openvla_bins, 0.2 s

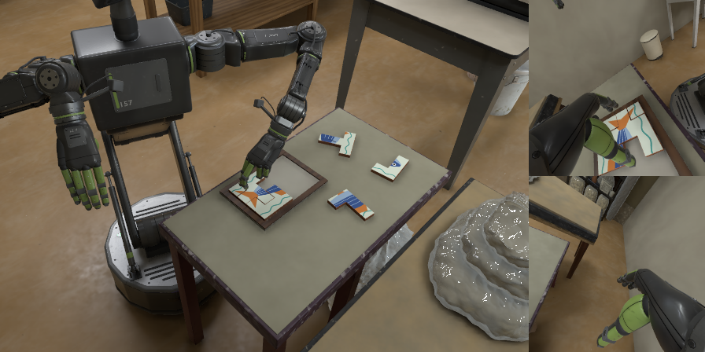R -353 13 940, -3 70 72, 38 67 -64, 96, tips 15 -12 123, 21 106 124, 4 106 125, -13 107 122, -28 104 102. L -23 -4 1305, -8 70 71, 66 -49 56, 93, tips 15 7 124, 24 -101 126, 6 -101 125, -10 -40 66, -21 -39 60. Base. Camera 1006, 3 -70 -71

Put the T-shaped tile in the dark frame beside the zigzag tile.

126 127 128 128 128 128 255 128 128 128 128 128 128 128 128 128 128 128 128 128 128 128 127 127 128 128 128 128 248 128 128 128 128 128 128 128 128 128 128 128 128 128 128 128 128 113 146
